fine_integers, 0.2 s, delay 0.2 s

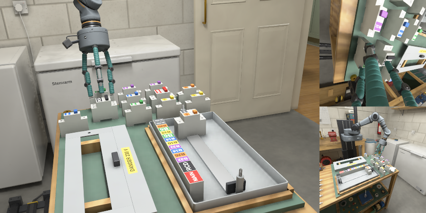R 473 258 87, 0 -43 -90, 86 -45 21, 66. Base. Camera 438 -702 428, 21 89 -40, 97 -25 -5
47339,25846,8670,23774,13677,-3064,6573,0,0,0

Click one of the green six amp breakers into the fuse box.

47310,25840,8656,23778,13701,-3040,4275,0,-9,-3
